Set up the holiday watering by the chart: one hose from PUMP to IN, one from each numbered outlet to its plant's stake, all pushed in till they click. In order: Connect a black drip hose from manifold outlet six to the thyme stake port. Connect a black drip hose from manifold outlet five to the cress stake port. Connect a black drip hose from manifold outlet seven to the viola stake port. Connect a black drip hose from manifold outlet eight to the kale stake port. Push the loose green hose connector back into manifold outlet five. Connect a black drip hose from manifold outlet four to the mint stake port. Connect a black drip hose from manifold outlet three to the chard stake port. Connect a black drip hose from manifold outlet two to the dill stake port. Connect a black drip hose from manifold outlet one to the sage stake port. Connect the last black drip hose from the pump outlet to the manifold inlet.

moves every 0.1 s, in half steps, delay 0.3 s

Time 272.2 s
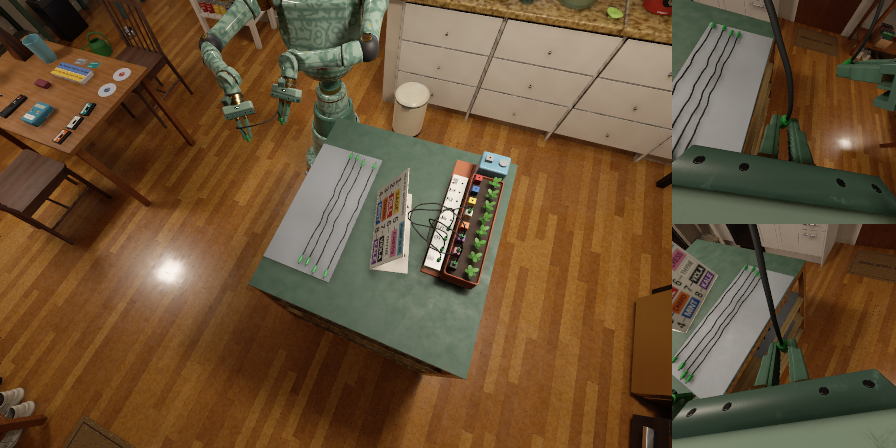C565 R388739455516570431402500478013e349709560 L424739475472571435408500539013e512698518

B487558428
B487557429
B488555430
B488553433
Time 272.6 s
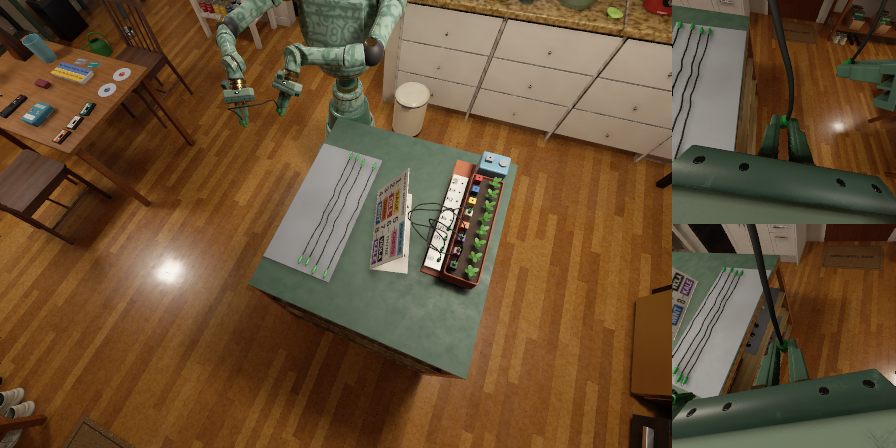C565 R381739477500570429400500501013e365709586 L421739488458571443419500559013e516698511

B489550438
B489546443
B490541449
B491535455
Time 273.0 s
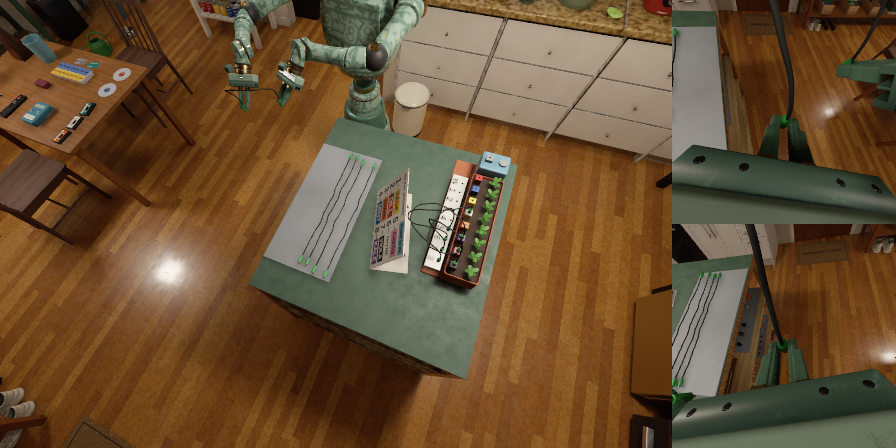C565 R379738496487570430402500519013e386709608 L420738500449570451431500573013e518698504

B493529463
B494523471
B496516480
B498509489
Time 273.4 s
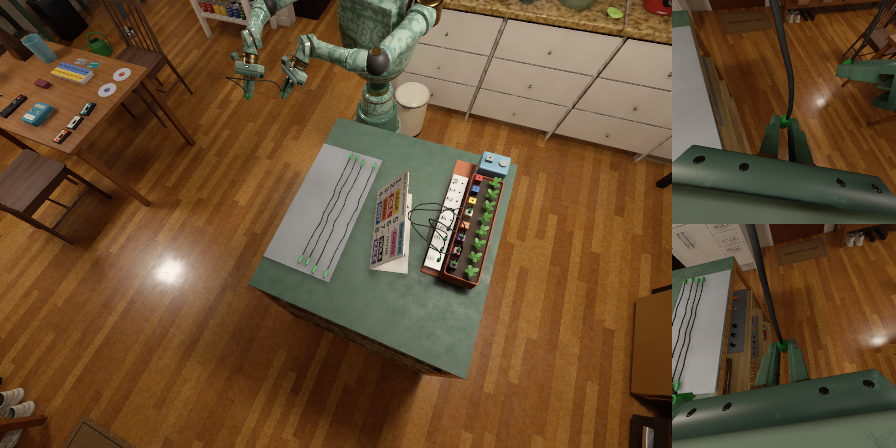C565 R381738514474570434407500536013e404709622 L422738510441570461445500584013e519698499

B499505498
B500510509
B501520521
B501531533
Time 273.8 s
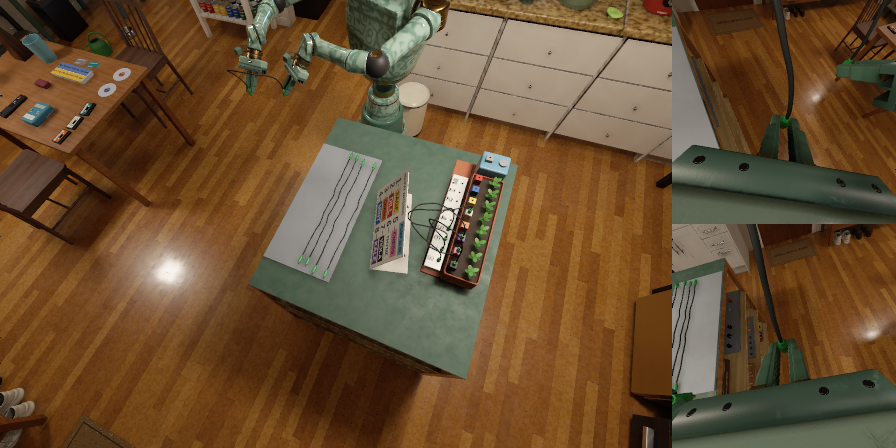C565 R382738520470570436409500542013e412709626 L423738514438570465451500587013e519698496

B501541544
B501550553
B501557560
B501562564
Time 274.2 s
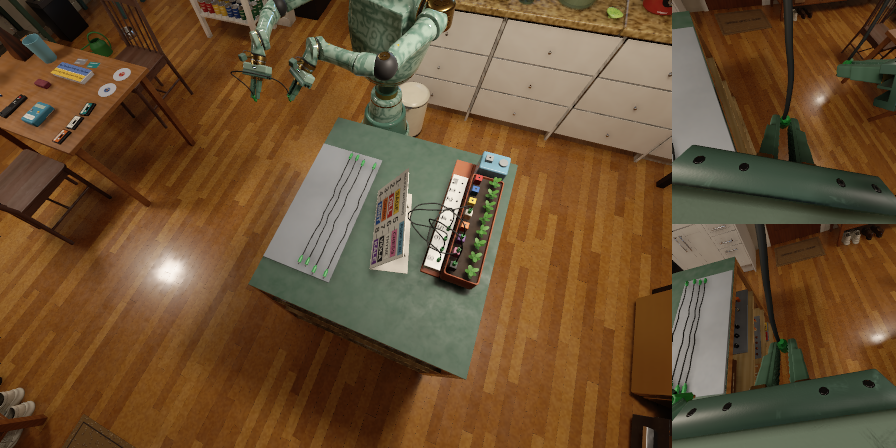C565 R391739507474570434407500537013e417709614 L433739503441571461446501584013e530698490

B501564567
B500565567
B500563565
B501558561
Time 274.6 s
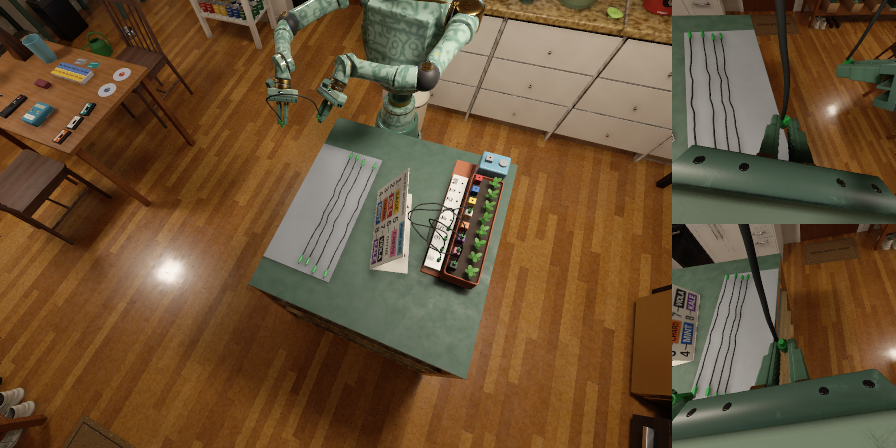C565 R427739467486570431402500520013e433709577 L468739470448571452433500574013e566698474

B501552554
B501544545
B501534535
B501522524
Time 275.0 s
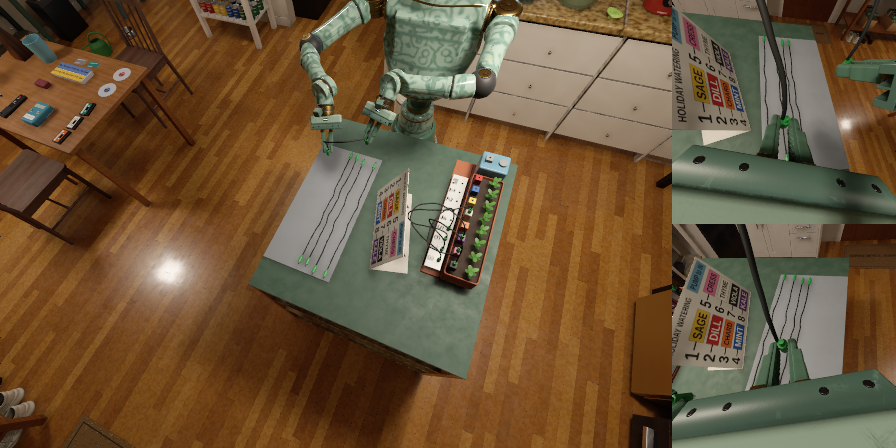C565 R474738430499571429400500502013e458709539 L514739441457571443420500560013e608698464

B501511511
R492500503499500498500
hold
hold
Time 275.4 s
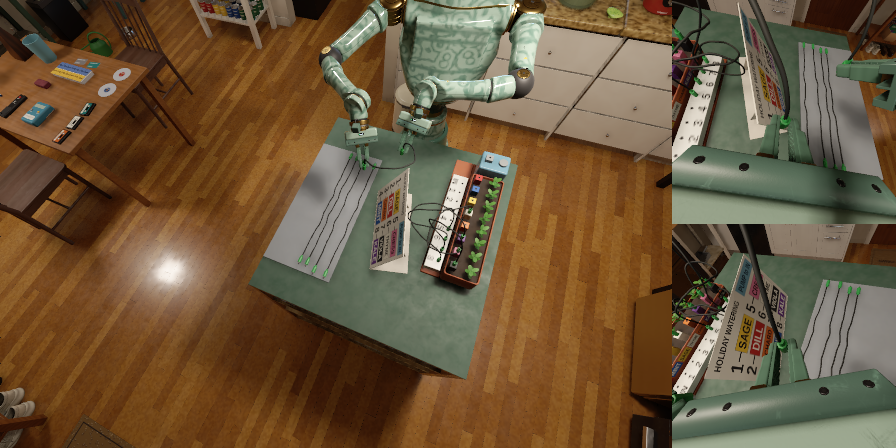C565 R502738415506571429400500491013e476709521 L540739429463571439414500552013e633698462

hold
hold
B499505506
B498515519
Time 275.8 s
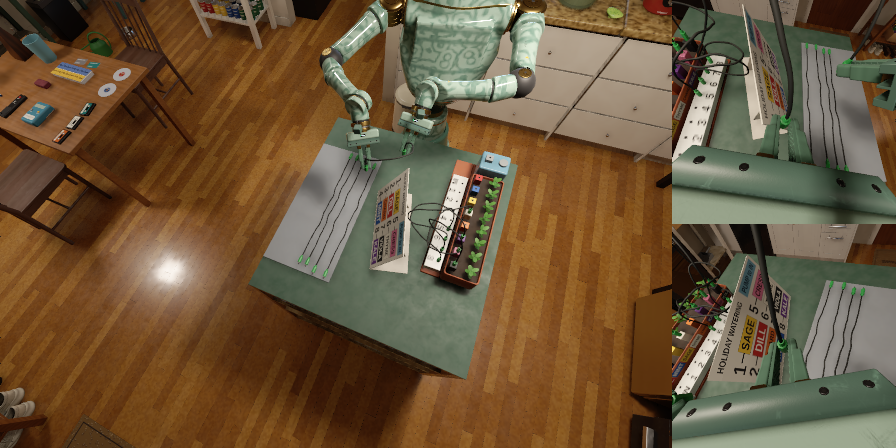C565 R504739413507570429400500490013e477710520 L542739429465571439414500550013e634698461

B496527534
B494538548
B492546557
B491549560
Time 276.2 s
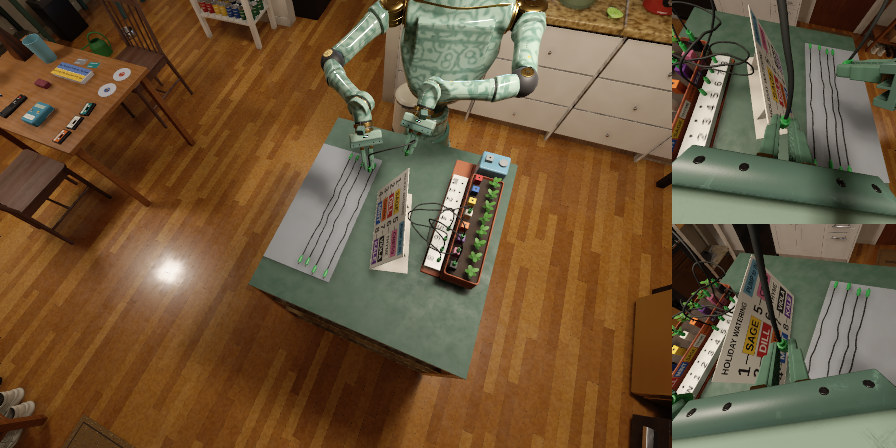C565 R506739412508570429401501489013e481710517 L545739428466571438413501549013e639698462

B492547558
B493541550
B495531538
B498518522
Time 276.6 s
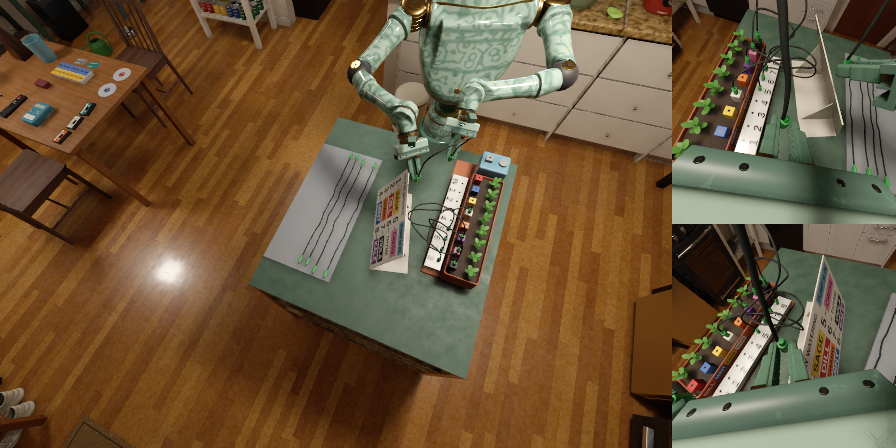C565 R553739398519570432404500473013e507710498 L588739420476571433406500534013e673698469

hold
hold
hold
hold
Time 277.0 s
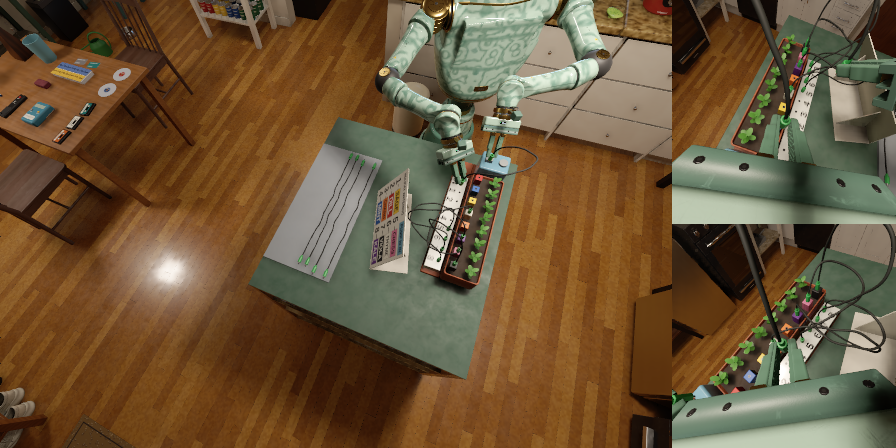C565 R586738393527570434407500462013e528710487 L619738419483570431403500524013e696698477

hold
hold
hold
hold
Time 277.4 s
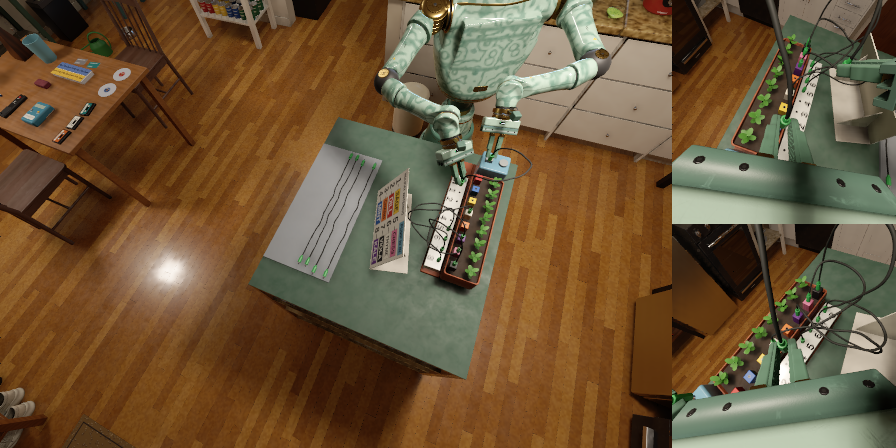C565 R585738393527570434408500462013e528710487 L618739419484571431403500523013e696698477

hold
hold
R502512499 L499508498
R501530494 L495520494
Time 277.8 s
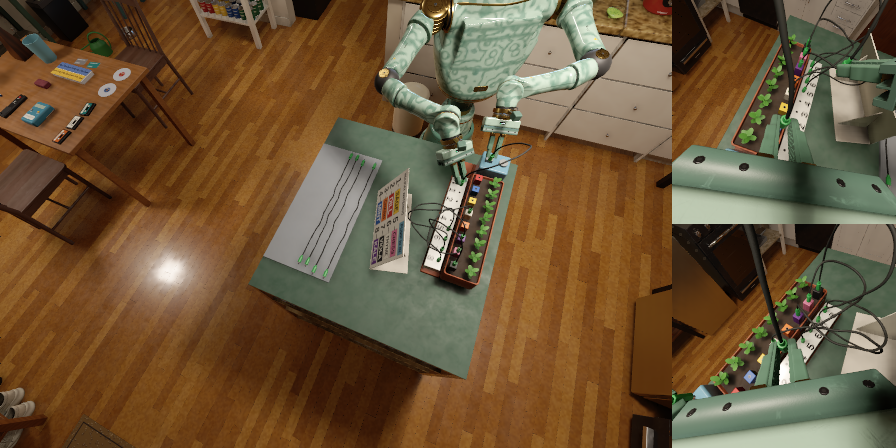C565 R585739393527570434408500462013e528710487 L617739419484571431403500523013e696698477

R501554492 L493538488
R503572488 L493552483
R504584485 L493562480
R503588483 L492564479500498500500
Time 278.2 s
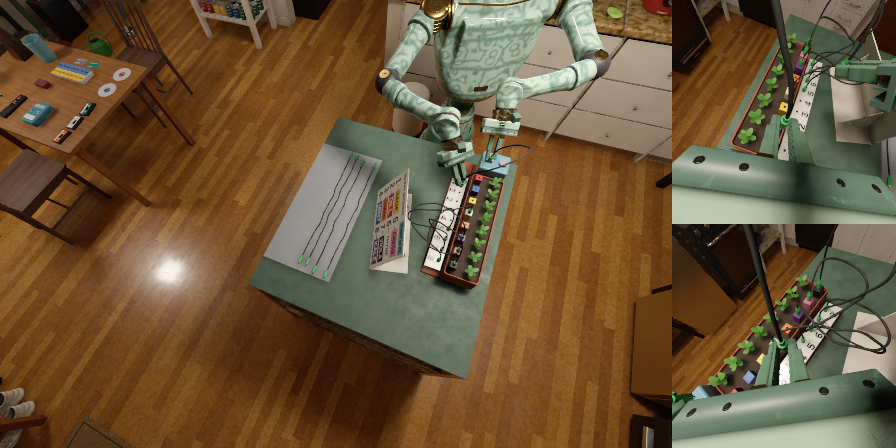C565 R585741392527570434408500462013e529711487 L617741418484571431403500523013e695699477

R505590484500502500500 L493562483
R505588484 L495560486
R505584484 L496554488e483522507
R505576484 L499546488
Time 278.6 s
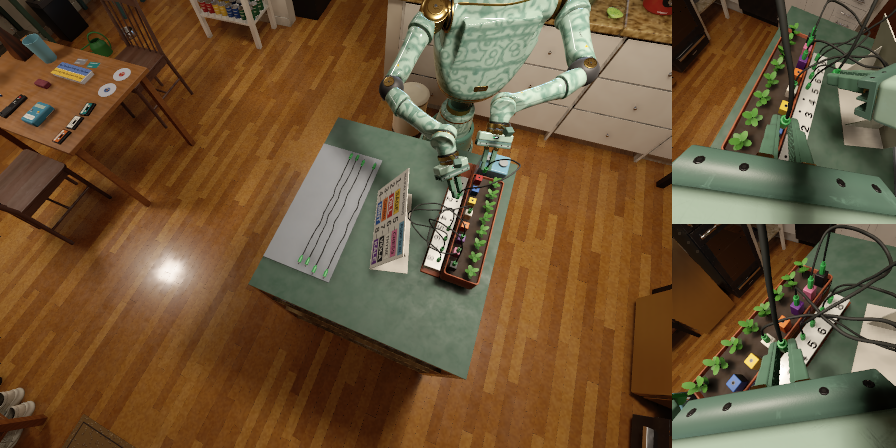C565 R586759389527571435408500462013e534718487 L616753414484571431403500523013e691706478

R505566486 L498534494
R503552488 L499526496
R502534493 L499514498
R502518496 L500506500
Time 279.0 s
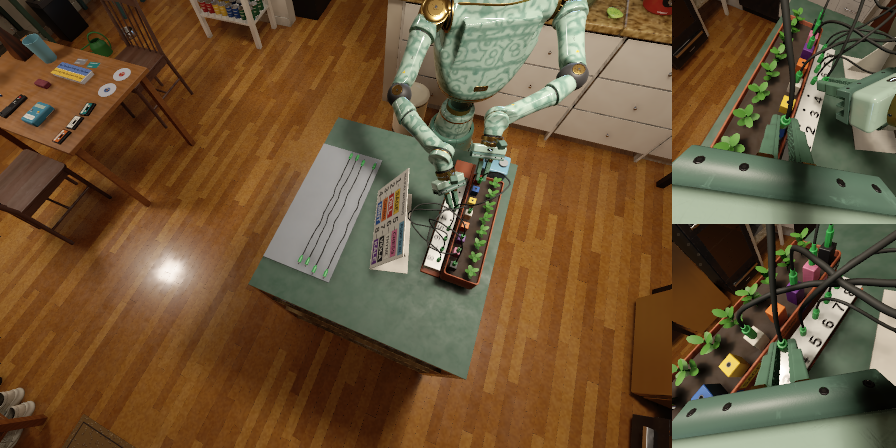C565 R587777385527571435407500462013e542726486 L615765410485571431402500522013e687712479

R502508499
hold
R500500500
hold
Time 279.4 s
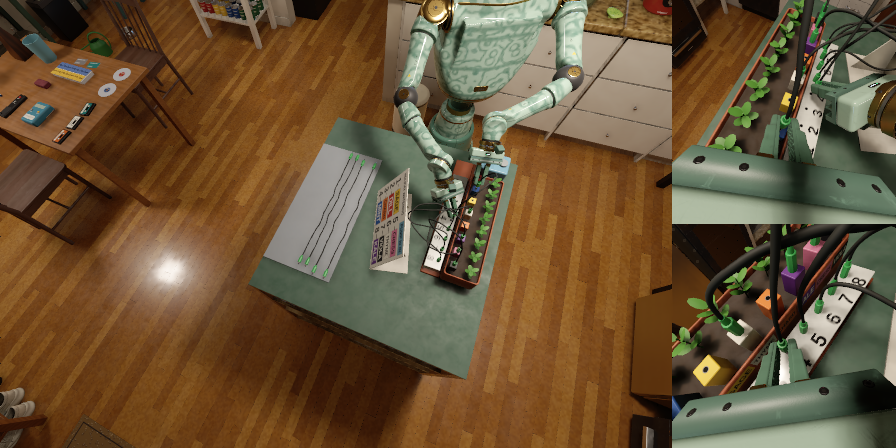C565 R588785383527571435407500462013e548728485 L614769410484571431403500522013e685714480

L500500500
hold
hold
hold
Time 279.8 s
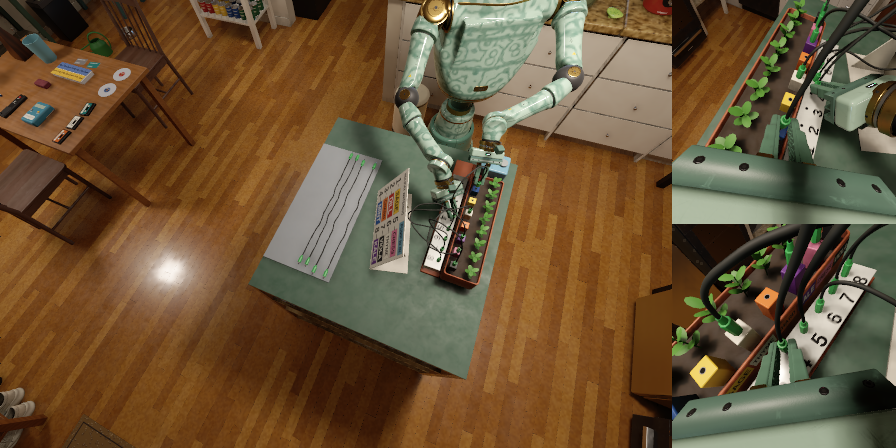C565 R588786383527571435407500462013e548729485 L615769410484571431403500522013e686714480

hold
hold
L501498502
hold
